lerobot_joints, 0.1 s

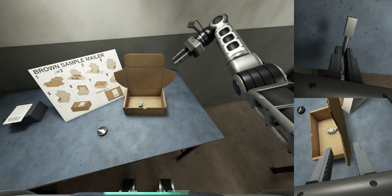R joints 75 18 -30 38 82 -103 -73, 600 -153 263, -5 71 -71, 100 1 -6, 36. L joints 45 112 -81 83 113 -59 -28, 197 662 124, 3 1 -100, 10 -100 0, 7. Torso joints 448. Base. Head 0 49. Camera 118 0 518, 66 0 -75, 0 -100 0
{"right_j1.pos": 74.5, "right_j2.pos": 17.7, "right_j3.pos": -29.8, "right_j4.pos": 38.2, "right_j5.pos": 81.6, "right_j6.pos": -102.6, "right_j7.pos": -73.4, "right_grip.pos": 33, "left_j1.pos": 45.2, "left_j2.pos": 111.6, "left_j3.pos": -80.6, "left_j4.pos": 82.9, "left_j5.pos": 112.5, "left_j6.pos": -58.7, "left_j7.pos": -28.0, "left_grip.pos": 6, "t1.pos": 447.8, "forward.pos": 0.0, "left.pos": 0.0, "turn_left.pos": 0.0, "pan.pos": -0.1, "tilt.pos": 48.6}

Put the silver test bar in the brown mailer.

{"right_j1.pos": 74.5, "right_j2.pos": 17.8, "right_j3.pos": -29.8, "right_j4.pos": 38.3, "right_j5.pos": 81.6, "right_j6.pos": -102.6, "right_j7.pos": -73.3, "right_grip.pos": 33, "left_j1.pos": 43.0, "left_j2.pos": 112.3, "left_j3.pos": -76.3, "left_j4.pos": 93.5, "left_j5.pos": 107.2, "left_j6.pos": -57.4, "left_j7.pos": -16.3, "left_grip.pos": 0, "t1.pos": 447.8, "forward.pos": 0.0, "left.pos": 0.0, "turn_left.pos": 0.0, "pan.pos": 0.1, "tilt.pos": 48.6}
